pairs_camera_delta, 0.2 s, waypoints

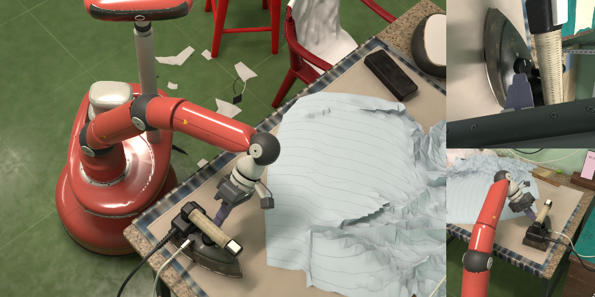R -13 178 1365, -46 79 39, -48 15 -87, 0. Camera 2134, 5 -51 -86

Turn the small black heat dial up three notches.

position x=+0 y=+1 z=+0 grip=+1
